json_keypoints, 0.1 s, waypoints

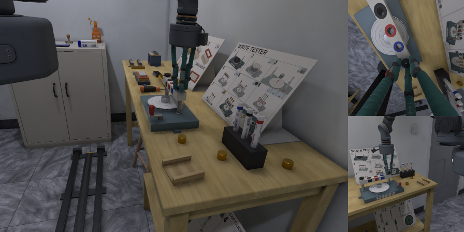R 574 -41 133, -1 1 -100, 93 -37 -1, 26. Base. Camera -30 -422 348, 76 50 -42, 58 -82 6
{"arm": {"points": [575.1, -41.7, 252.7, 552.5, -32.3, 132.9, 595.5, -49.3, 132.4]}, "base": [0.0, 0.0, 0.000]}

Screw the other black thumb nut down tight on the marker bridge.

{"arm": {"points": [575.1, -40.4, 253.4, 557.2, -26.9, 133.5, 592.1, -53.2, 133.3]}, "base": [0.1, 0.0, -0.001]}
